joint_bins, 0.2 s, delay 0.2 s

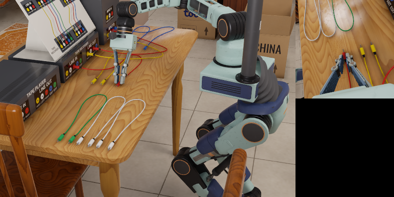R joints 39 86 95 117 -73 70 -26, 410 252 783, -9 41 -91, 98 22 0, 11. Torso joints 213. Base. Camera -494 1634 1571, 43 -77 -47, -88 -48 -1

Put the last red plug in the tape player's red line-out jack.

128 122 133 128 132 129 134 11 128 128 128 128
